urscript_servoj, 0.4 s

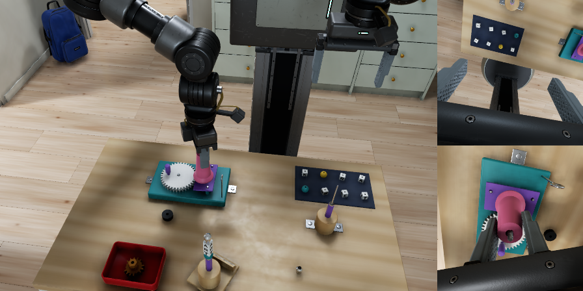R joints 106 27 -121 117 -63 3 -116, 461 -207 892, 0 0 -100, 92 39 0, 31. L joints 151 3 -137 110 -31 45 -164, 450 84 1140, 0 0 -100, 0 -100 0, 110. Torso joints 714. Base. Camera 1091 -86 1554, -71 -9 -70, -12 99 0
servoj([1.8537, 0.4782, -2.1078, 2.0445, -1.1037, 0.0470, -2.0292]) # right
rq_move(182) # right
servoj([2.6417, 0.0498, -2.3865, 1.9251, -0.5380, 0.7921, -2.8659]) # left
rq_move(0) # left
set_torso([0.714])
set_base([0.000, 0.000, 0.0000])

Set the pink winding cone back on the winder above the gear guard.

rq_move(150) # right
set_base([0.000, 0.000, 0.0002])
